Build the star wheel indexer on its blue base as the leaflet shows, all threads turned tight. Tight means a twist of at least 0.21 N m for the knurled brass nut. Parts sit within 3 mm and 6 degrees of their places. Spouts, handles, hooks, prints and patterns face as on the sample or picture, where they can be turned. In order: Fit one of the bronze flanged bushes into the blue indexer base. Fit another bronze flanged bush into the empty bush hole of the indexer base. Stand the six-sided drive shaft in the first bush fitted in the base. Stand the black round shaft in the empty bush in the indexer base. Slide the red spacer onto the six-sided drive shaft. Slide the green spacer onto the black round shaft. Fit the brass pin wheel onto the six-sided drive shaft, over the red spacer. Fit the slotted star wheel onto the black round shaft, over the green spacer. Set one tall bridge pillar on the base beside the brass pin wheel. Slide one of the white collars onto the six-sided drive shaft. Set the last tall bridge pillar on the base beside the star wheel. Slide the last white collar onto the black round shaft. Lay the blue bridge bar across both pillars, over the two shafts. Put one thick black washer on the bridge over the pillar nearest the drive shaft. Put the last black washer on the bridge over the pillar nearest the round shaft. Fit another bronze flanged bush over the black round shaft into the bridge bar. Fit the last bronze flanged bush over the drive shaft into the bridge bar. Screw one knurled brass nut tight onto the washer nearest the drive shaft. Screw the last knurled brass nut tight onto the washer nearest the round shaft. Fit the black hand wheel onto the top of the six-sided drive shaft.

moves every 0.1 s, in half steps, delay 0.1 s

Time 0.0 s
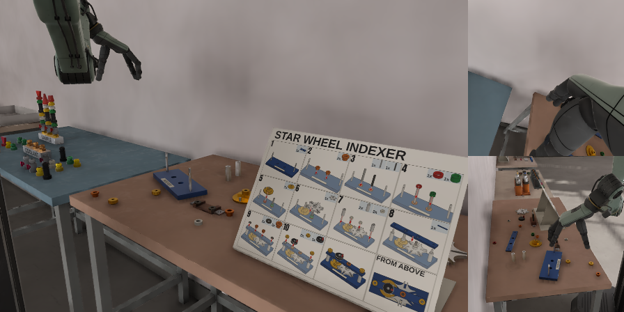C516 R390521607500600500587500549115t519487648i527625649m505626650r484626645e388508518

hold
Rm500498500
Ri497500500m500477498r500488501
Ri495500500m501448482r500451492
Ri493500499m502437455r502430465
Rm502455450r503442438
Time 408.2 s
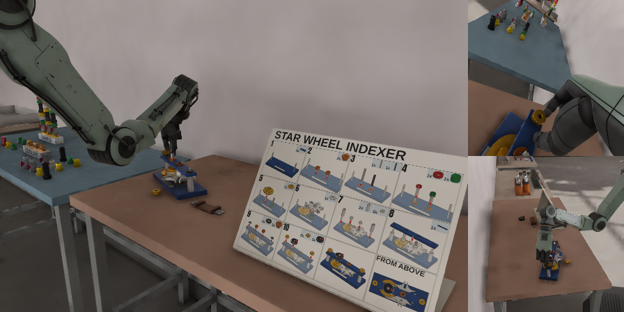C516 R443585577500600500452500588016t520532649i520582650m508553589r487549580e423555482

R457498510501496498500i500499500
R438498481501496498500
R443498460500496500500
R468500457499496502500
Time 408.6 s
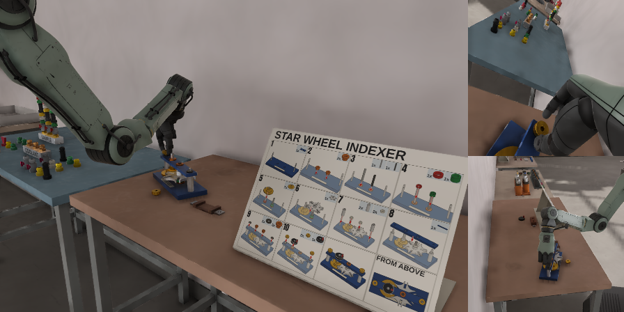C516 R435585576500600500450500586020t517527649i521581650m508553589r487549580e420556481

R508500467500496500500
R543502493500494500500
R562502519499494502500
R553500540499496502500
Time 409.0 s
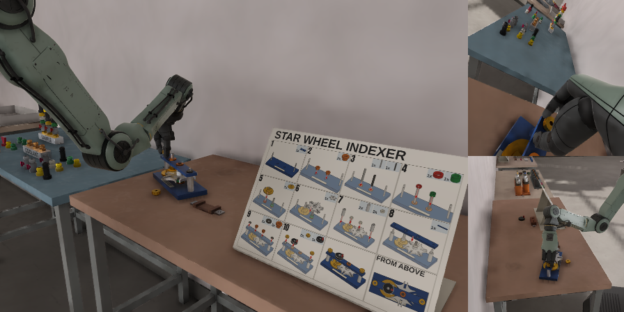C516 R437585572500600500446500584018t520532649i521585651m508553589r487549580e419559477

R532500545498498499500i499492499
R492500531500496500500i500495499
R457498507501496498500i500499500
R442498476501496498500
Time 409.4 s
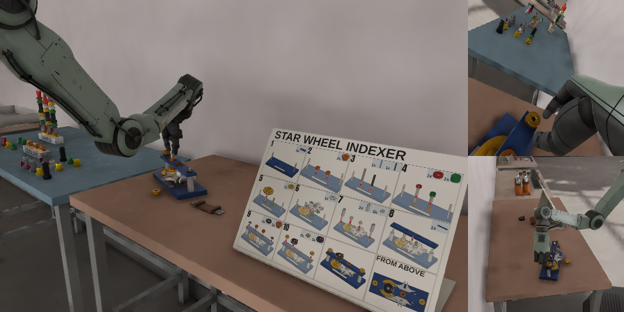C516 R441585579499600499443500582015t520532649i520580650m508553589r487549580e424552485

R446498455500496500500i500501500
R473500454500494500500
R509500468500494500500
R543502497499496502500
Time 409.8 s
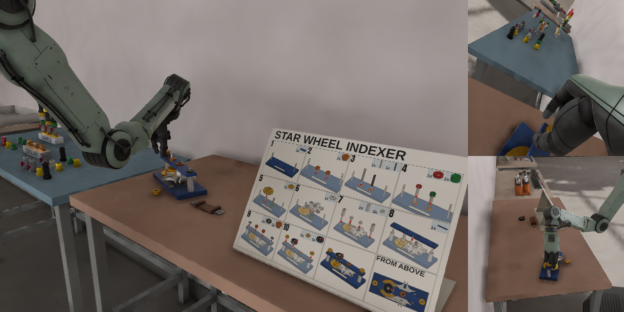C516 R433584571501600500440500580016t520531649i520581650m508553589r487549580e419558479

R560502525499496502500
R548500544500496500500
R532500550501498498500i499493499
R490500529500496500500
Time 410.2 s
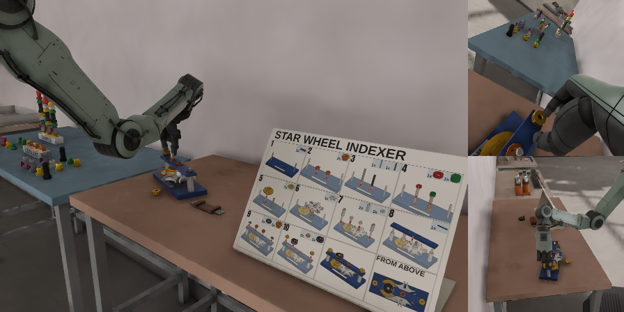C516 R442585577500600500437500578017t520532649i520583650m508553589r487549580e424553483

R457498503500496500500i500499500
R442498471501496498500
R451498451501496498500
R477500451499496502500
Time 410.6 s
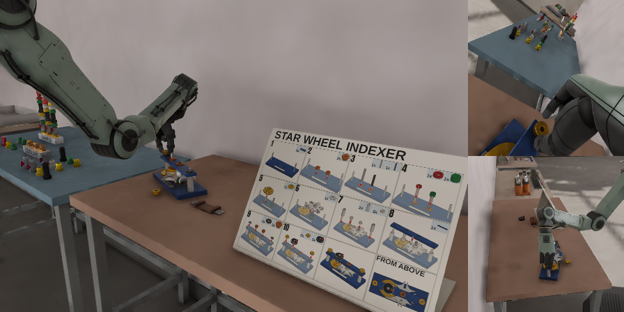C516 R434585575501600500435500576020t517527649i521581650m508553589r487549580e422553484

R514500468499494502500
R545502501
R557502530500496500500
R536500540500496500500
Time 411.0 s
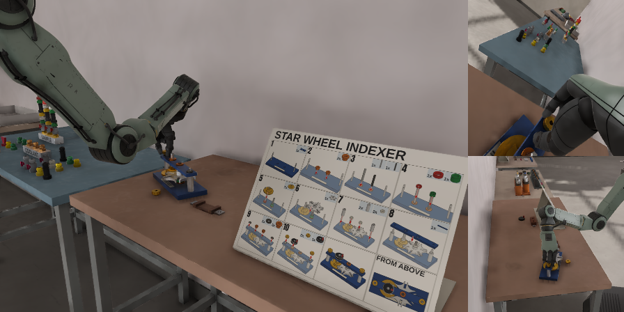C516 R438585572499600500432500573017t520532649i522584651m508553589r487549580e422556481

R519498537500498500500
R491500511500498500500i499494499
R473500487i500498499
R475500484
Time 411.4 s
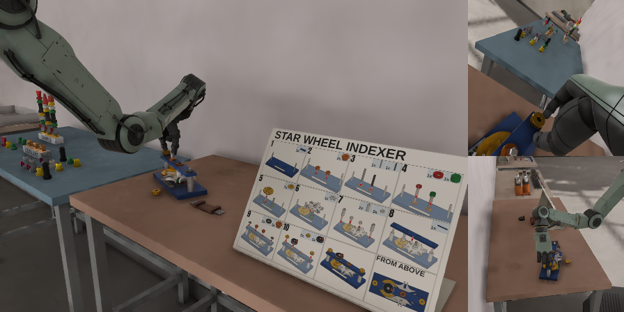C516 R440585577499600500430500572016t520532649i520580650m508553589r487549580e426550486

Ri500501500
hold
R502502501
hold
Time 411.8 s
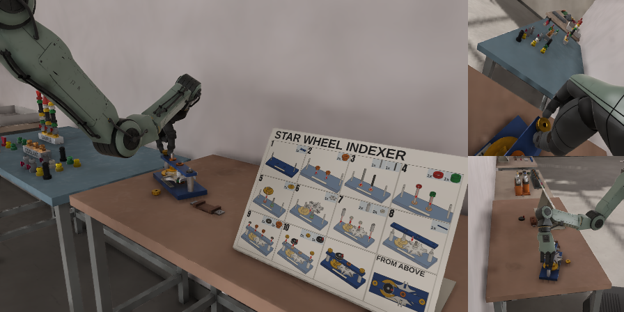C516 R437585575500600500431500572016t520532649i520581650m508553589r487549580e424553484

R498502499
R500504500
hold
hold
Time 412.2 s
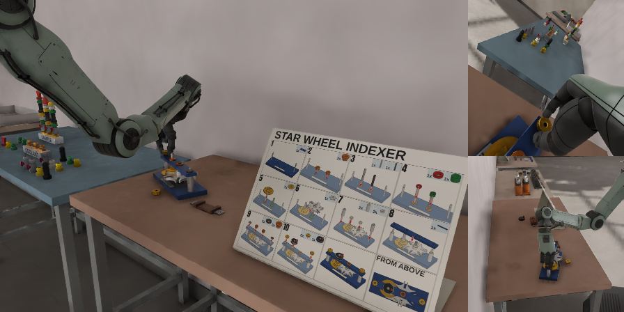C516 R437585575500600500431500572016t520532649i520581650m508553589r487549580e424553484

hold
hold
Rt500502500i500499500
Rt499506500i500495500
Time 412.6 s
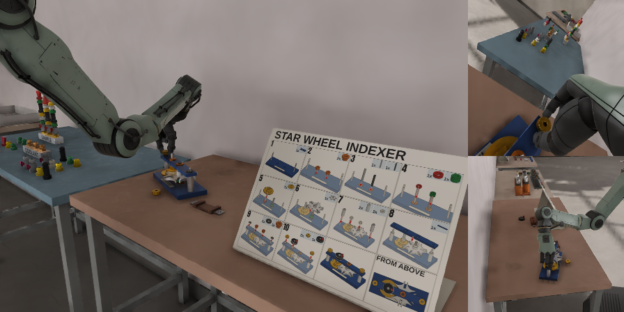C516 R437585575500600500431500572015t520532649i520580650m508553589r487549580e424553484

hold
Rt500500499i501495500
Rt501507498i501494498
Rt502519494i503482494m500500497r500500497
Rt503530490i505473490m500499496r500500496
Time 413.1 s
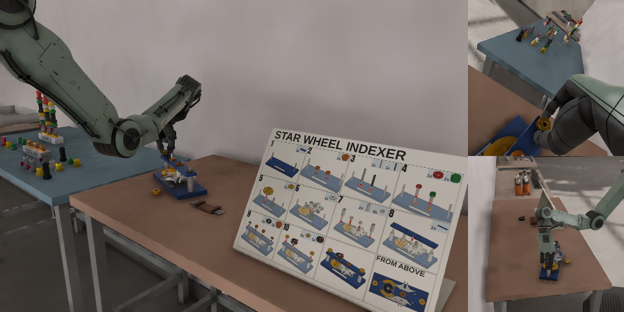C516 R437586575500600500431500572011t520535648i521576650m508553589r487549579e424553484

Rt503532489i505471489
Rt502525492i503478492m500500496r500500497
Rm500500496r500500497
Rt502527490i502474490m500500496r500500497
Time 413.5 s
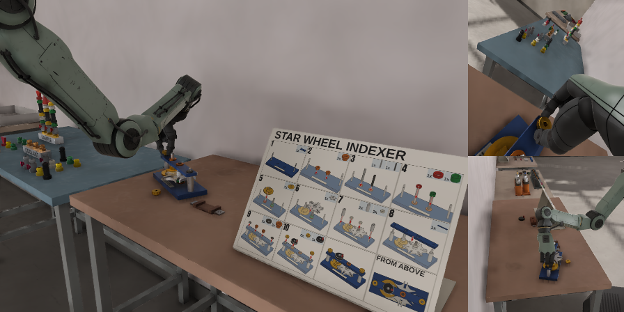C516 R437586575500600500431500572009t520536648i523576650m508552584r487549575e424553484

Rt502526491i502476491m500500496r500500497
Rt503528490i504475490m500500496r500501497
R501498503500502500500t504531489i505472489m500500496r500501497
R501498503500516500500m500501497r500501497
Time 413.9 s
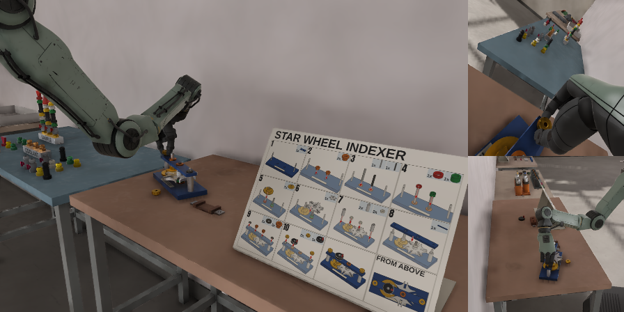C516 R437586575500600500431500572009t520536648i521576650m508552579r487549571e423553484

R502498501500532500500t503531488m500501498
R502498501501538498500t504531488m500501499r500501498
R503498502501538498500
R505498503500540500500
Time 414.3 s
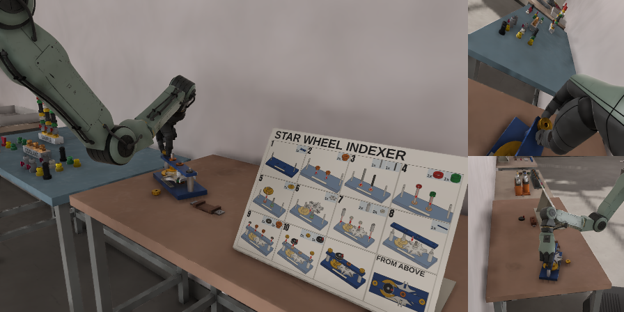C516 R437586575500600500448500585009t516536648i521576650m508554576r487551568e421556481

R505498503500540500500
R502500501501540498500t509531489r499501500
R502498501501540498500
R503498499500540500500
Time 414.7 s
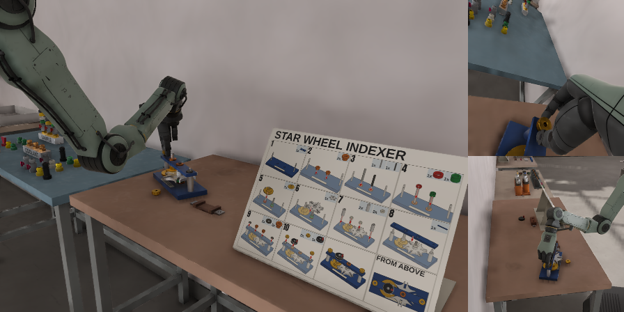C516 R437585575500600500479500598009t515536648i521575650m508554576r486552567e415561475

R503500499500536500500
R503498499501522498500t511531488
hold
hold
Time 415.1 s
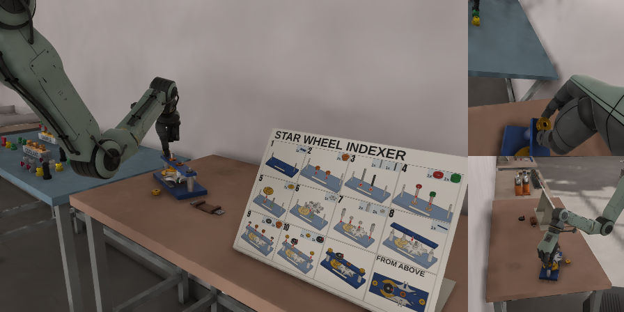C516 R437585575500600500496500600009t515537648i521575650m508554576r486552568e413563473

R503500499500518500500
R503500499500532500500t513531488i504473489
R503498499498536499500
R503498499498536499500
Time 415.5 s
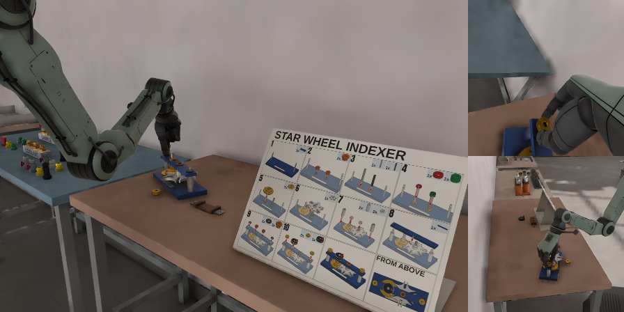C516 R437586575500600500510500599009t515537648i521576649m508554576r486552568e411564472

R503498499500524500500
hold
Rt514532488
hold
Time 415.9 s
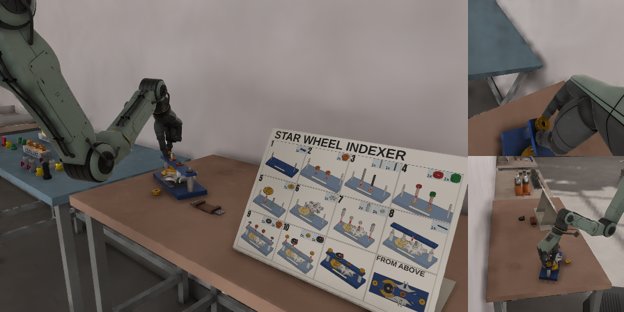C516 R439585575500600500524500597008t518537648i521575649m508554576r486552568e409565472

R493500500500502500500
R492500502500514500500
R492498502500528500500
R492498502500536500500
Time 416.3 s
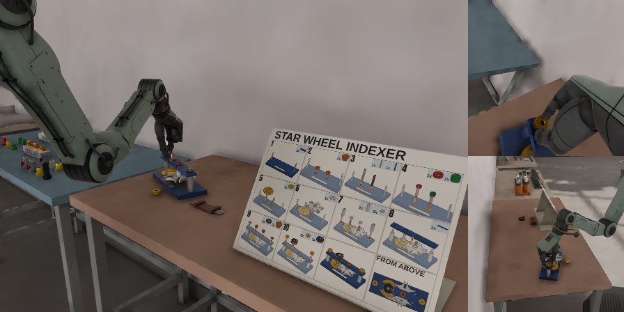C516 R439586575500600500532500595008t519537648i521575649m508554576r486552568e409565471

R491500503500534500500
R493498503500522500500
hold
hold
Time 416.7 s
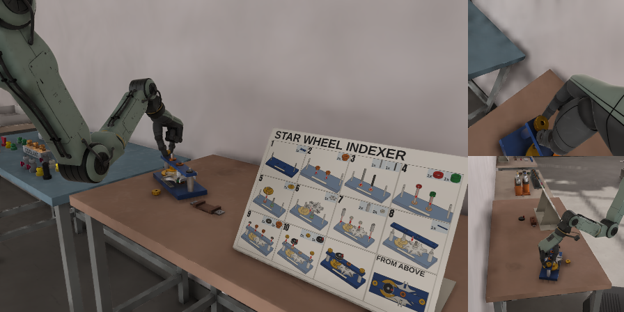C516 R439586575500600501550499587007t516537648i521575649m508554576r486552568e406565472

Rt515530488i505475490
R497500501
hold
hold
